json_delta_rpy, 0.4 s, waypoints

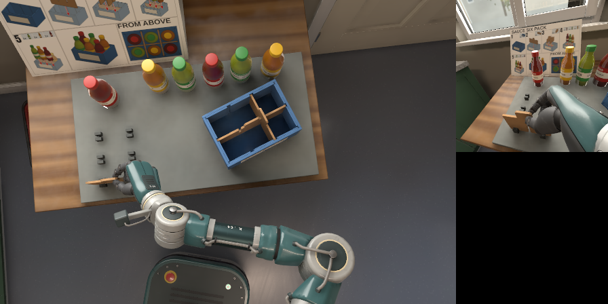R 454 208 108, -13 68 -72, 98 19 0, 0, tips 15 40 125, 16 56 126, 7 44 70, -9 40 63, -21 39 57. Base. Camera 451 -65 1155, 10 2 -99, 16 -99 0

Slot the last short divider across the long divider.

{"arm": {"position": {"x": 5.2, "y": -6.2, "z": 29.6}, "rotation": {"roll": -0.6, "pitch": -0.2, "yaw": -0.5}, "thumb": {"thumb_x": 0.2, "thumb_y": 6.4, "thumb_z": -1.8}, "index": {"index_x": 0.9, "index_y": -5.6, "index_z": -2.2}, "middle": {"middle_x": 0.0, "middle_y": 0.0, "middle_z": -3.5}, "ring": {"ring_x": 0.0, "ring_y": 0.5, "ring_z": -2.7}, "little": {"little_x": 1.0, "little_y": 1.0, "little_z": -1.6}}, "base": {"forward": 0.0, "left": -0.2, "turn_left": 0.0}}
